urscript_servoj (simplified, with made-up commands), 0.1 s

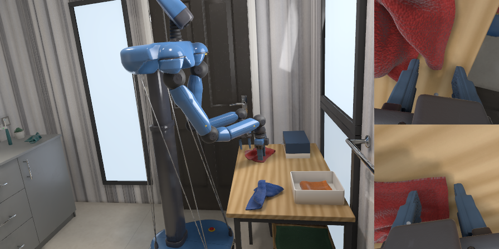R joints -41 21 79 2 -96 51, 450 113 38, 2 7 -100, -17 -98 -7, 46. L joints 12 -18 123 0 -101 -94, 331 270 39, 7 1 -100, -99 -15 -7, 46. Torso joints 708. Base. Camera 639 -1604 712, -34 91 -25, 94 32 -11
right: servoj([-0.7074, 0.3601, 1.3727, 0.0429, -1.6753, 0.8845])
right: rq_move(129)
left: servoj([0.2147, -0.3072, 2.1413, 0.0023, -1.7662, -1.6364])
left: rq_move(130)
set_torso([0.708])
set_base([0.000, 0.000, 0.0000])

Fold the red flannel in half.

right: servoj([-0.7077, 0.3596, 1.3478, 0.0424, -1.6502, 0.8837])
left: servoj([0.2120, -0.3144, 2.1177, 0.0021, -1.7351, -1.6337])
left: rq_move(149)
set_base([0.000, 0.000, 0.0001])
